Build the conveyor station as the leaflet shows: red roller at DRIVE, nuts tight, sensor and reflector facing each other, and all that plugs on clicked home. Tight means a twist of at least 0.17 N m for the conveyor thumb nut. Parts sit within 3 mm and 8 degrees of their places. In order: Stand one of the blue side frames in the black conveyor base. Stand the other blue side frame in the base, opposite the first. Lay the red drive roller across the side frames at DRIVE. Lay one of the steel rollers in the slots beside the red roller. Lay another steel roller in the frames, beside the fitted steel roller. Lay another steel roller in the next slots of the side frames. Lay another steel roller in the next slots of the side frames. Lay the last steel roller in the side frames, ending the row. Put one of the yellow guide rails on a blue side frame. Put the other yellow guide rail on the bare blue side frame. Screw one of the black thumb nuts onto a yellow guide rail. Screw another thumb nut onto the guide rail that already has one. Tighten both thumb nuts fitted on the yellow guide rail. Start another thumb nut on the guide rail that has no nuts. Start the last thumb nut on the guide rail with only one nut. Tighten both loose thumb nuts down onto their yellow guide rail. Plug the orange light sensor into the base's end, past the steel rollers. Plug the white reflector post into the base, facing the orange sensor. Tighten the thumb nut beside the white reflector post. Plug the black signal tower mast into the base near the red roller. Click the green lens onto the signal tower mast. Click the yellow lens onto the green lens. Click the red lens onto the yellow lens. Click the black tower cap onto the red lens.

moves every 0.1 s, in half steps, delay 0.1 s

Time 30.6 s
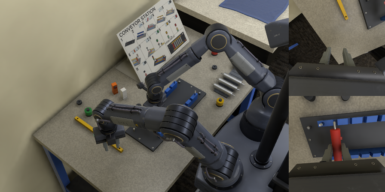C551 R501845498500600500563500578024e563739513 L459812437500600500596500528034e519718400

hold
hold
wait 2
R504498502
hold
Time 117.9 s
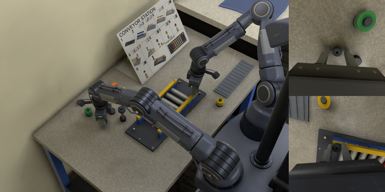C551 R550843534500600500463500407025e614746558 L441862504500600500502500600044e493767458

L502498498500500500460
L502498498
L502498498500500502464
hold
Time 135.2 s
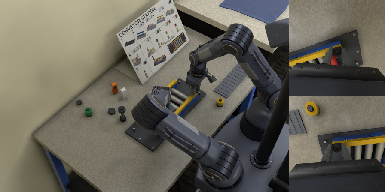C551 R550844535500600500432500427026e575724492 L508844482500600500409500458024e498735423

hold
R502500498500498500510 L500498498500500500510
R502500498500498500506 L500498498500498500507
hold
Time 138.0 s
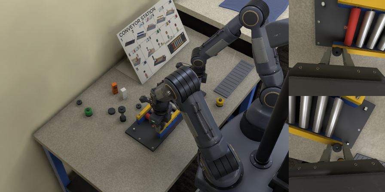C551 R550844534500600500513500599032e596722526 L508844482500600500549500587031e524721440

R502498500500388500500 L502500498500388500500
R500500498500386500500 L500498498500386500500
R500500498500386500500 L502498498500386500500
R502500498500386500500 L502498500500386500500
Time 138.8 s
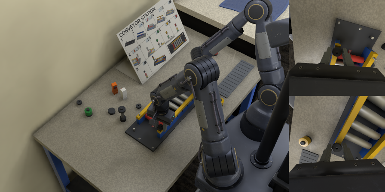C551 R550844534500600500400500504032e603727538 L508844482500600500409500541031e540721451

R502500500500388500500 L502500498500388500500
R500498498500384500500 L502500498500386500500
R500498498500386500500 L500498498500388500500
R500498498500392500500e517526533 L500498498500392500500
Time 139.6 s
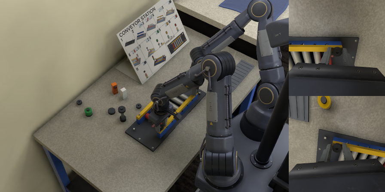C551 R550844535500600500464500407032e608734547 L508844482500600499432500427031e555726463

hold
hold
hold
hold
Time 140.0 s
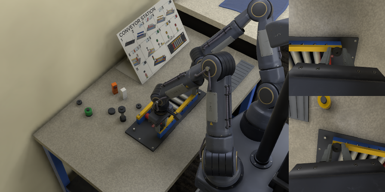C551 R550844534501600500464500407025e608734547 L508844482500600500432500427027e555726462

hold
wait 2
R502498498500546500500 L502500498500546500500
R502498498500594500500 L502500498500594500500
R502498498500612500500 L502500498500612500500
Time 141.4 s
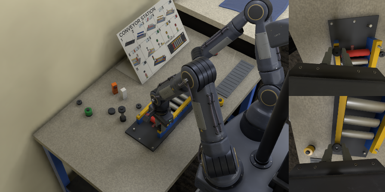C551 R550844534500600500416500555025e602726536 L507844482499600500443500582026e536720448

R502498498500614498500 L502500498500612498500
R502498498500614498500 L502500498498612498500
R502500498500614498500 L502500498498614498500
R502500498500616500500 L502500498500616500500
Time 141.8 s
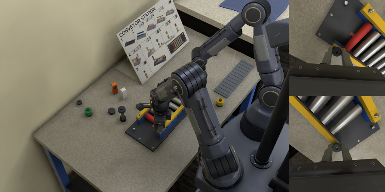C551 R550844535500600500485500599025e599724530 L507844482500600500522500598026e528720443

R502500498500616500500 L502500498500616500500
R502500498500612500500 L502500498500612500500
R502500498500614500500 L502500498500614500500
R502500498500612498500 L502500496500612500500
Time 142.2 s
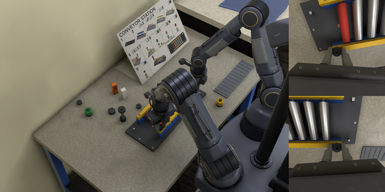C551 R550844535500600500564500577025e595721524 L508844482500600500588500548026e521722437

R502500498500612498500 L502500496500612500500
R502500498500614500500 L502500496498614500500
R502500498500614498500 L502500496498614500500
R502500498500614498500 L502500496500614500500
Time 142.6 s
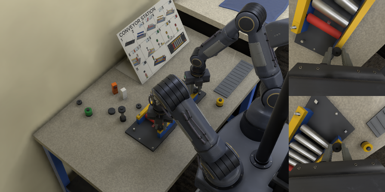C551 R550844535500600500600500505025e591720517 L508844482500600500595500468026e514724433

R502500498500614498500 L500500496500614498500
R502500498500616498500 L500500496500616498500
R502500498500616498500 L500500498500616500500
R502500498500612498500 L500500498498612500500
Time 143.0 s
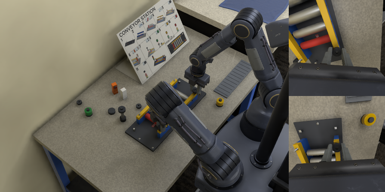C551 R550844535500600500570500429025e585720508 L508844482500600500539500408026e508728429

R502500498500612500500 L500500498500612500500
R502500498500612500500 L500500498500614500500
R502500498500612498500 L500500498500612500500
R502500498500614498500 L500500498500614500500
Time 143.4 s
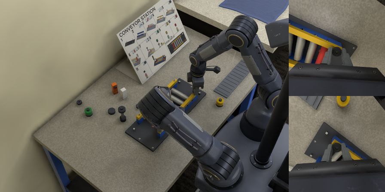C551 R550844535500600500495500400025e579721499 L508844482500600500459500409026e502731425

R502500498500606498500e461522447 L500500498500606500500
R502500498500568500500 L500500498500568500500
R502500498502526500500 L500500498500526500500
L500500498500504500500
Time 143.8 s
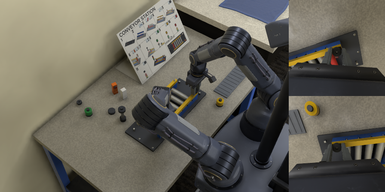C551 R550844535500600499432500427025e573725490 L508844482500600500410500457026e498735423

hold
R502500498500498500510 L500500498500498500510
R502500498500498500506 L500500498500498500506
hold
hold
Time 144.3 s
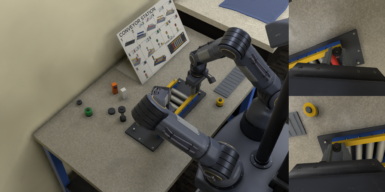C551 R550844535500600500430500428025e573725489 L508844482500600500409500460026e498735423

hold
hold
R502498500500492500500 L504498500500492500500
R502498500500454500500 L504498500500454500500
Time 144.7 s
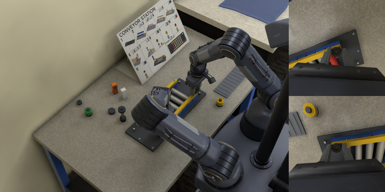C551 R550844534500600500431500428031e573725489 L507844482500600500409500459032e498735422

R502498500500412500500 L502500500500412500500
R502498500500392500500 L502500500500390500500
R500498500500386500500 L502498500500384500500
R500498500500388500500 L502498500500388502500
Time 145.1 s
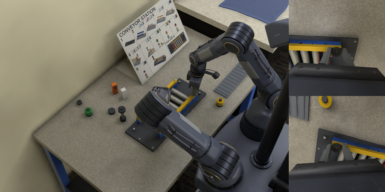C551 R550844534500600500477500403031e577722495 L507844482500600500443500418032e501732425

R502498500500386500500 L502498500498386502500
R502500500498388500500 L502498500500388500500
R502500500498384500500 L502498500500384500500
R502498500500386502500 L502498500500384500500
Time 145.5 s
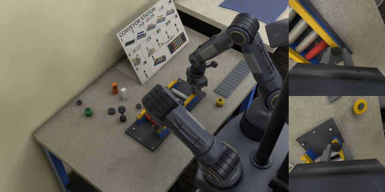C551 R550844534501600500556500417031e582720504 L507844482500600500521500402032e506728428

R502498498500386502500 L502498500500386500500
R502498498500386500500 L502498498500386502500
R502500500500388500500 L502500498500386500500
R502498500500386500500 L502500500500384500500
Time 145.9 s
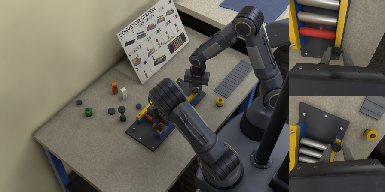C551 R550844534500600500599500486031e588720513 L508844482500600500587500450032e512725432

R502498498500386500500 L502498500500386500500
R502498498500386500500 L502498498498386500500
R502500500500386500500 L502498498500386500500
R502500500500386500500 L500500500500386502500
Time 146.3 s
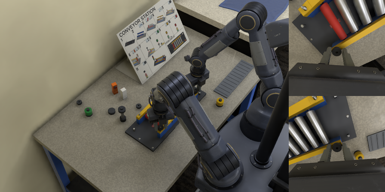C551 R550844534500600500577500564031e593721520 L508844482500600500595500531032e519723436

R500498500500384500500 L502500498500384500500
R502498498500384500500 L502500498500384500500
R500498498500384500500 L502498498500384500500
R502500498500386500500 L502498500500386500500
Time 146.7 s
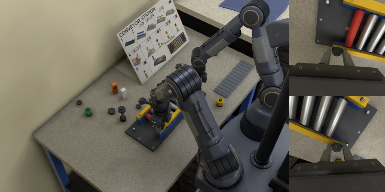C551 R550844534500600500504500600031e597723527 L508844482500600500540500591032e526721441

R502500500500386500500 L500498500500386500500
R502500498500386500500 L500500498500386500500
R500498498500388500500 L502498498500388500500
R500498498500388500500 L502498498500388500500
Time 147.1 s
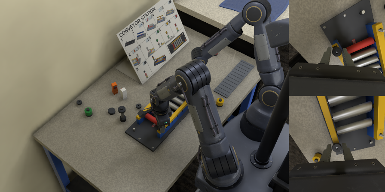C551 R550844535500600500428500570031e601725534 L507844482500600500459500591032e533720447

R502498500500386500500 L502500498498388502500
R502500498500386500500 L502500498498388502500
R502500498500386500500 L502498500500386500500
R500498498500388500500 L500498500502388500500
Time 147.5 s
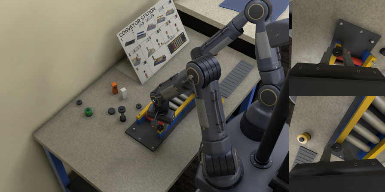C551 R550844535500600500400500493031e604728539 L508844482500600499405500531032e543721454

R500498498500388500500 L500500498500388500500e537514531
R502498498500386500500 L502500498498388502500
R502500498500396500500 L502500498500396502500
R502500498498432500500 L500498498500432502500
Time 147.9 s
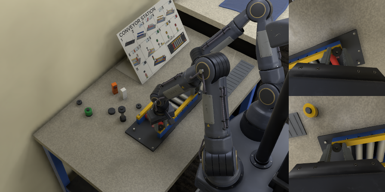C551 R550844534501600500437501422031e607732545 L508844482500600499413500451032e551724460

R500498498498476500500 L500498498500476500500e513508513
R500498498
R500498498500500500485 L500500498500502500484
hold
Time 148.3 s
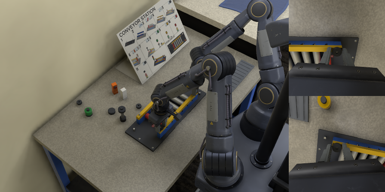C551 R550844535500600499464500407031e608734547 L508844482500600500432500427032e556726463

hold
hold
hold
L502498498
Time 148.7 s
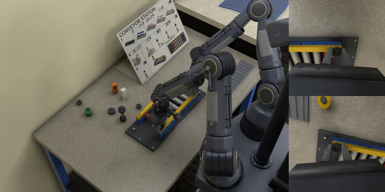C551 R550844534501600499464500407026e608734547 L508844482500600499431499427025e555726463

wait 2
R502500498502546500500 L502498498500546500500
R502500498502594500500 L502498498500592500500
R502500498502614500500 L502498498500614498500
R502500498502614500500 L502498498500616498500
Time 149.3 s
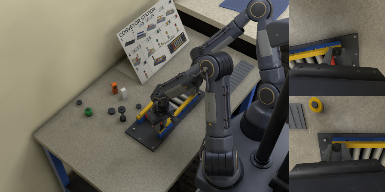C551 R550844534500600499436500423026e607732545 L508844482500600499412500452024e552724461

R502500498502614500500 L502498498500616498500
R502500498500614498500 L502498498500612498500
R502500498500616498500 L502498498500614498500
R502500498500616498500 L502498498500614498500
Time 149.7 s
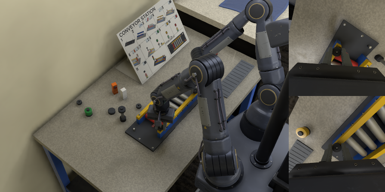C551 R550844534500600500400500496026e604728539 L508844482499600500406499533024e543721454

R502500498500614498500 L502498498500614498500
R502500498500616498500 L502498498500616498500
R502500498500614498500 L502498498498614498500
R502500498500616498500 L502498498498616498500
